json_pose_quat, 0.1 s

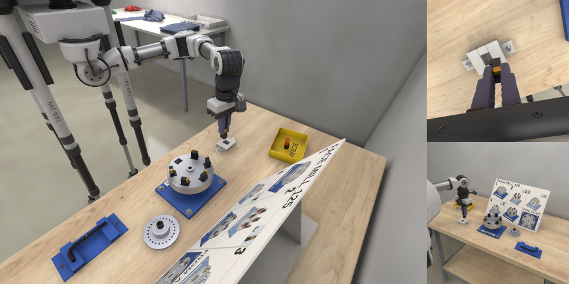R 696 201 906, 0 0 -100, -13 -99 0, 10. Base. Camera 1058 -245 1329, -52 57 -64, 72 69 2
{"arm": {"position": [0.696, 0.201, 0.906], "rotation": [0.000, -0.998, 0.065, 0.000], "gripper": 0.010}, "base": [0.000, 0.000, 0.000]}

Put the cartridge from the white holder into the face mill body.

{"arm": {"position": [0.697, 0.155, 0.942], "rotation": [0.000, -0.975, 0.221, 0.000], "gripper": 0.000}}
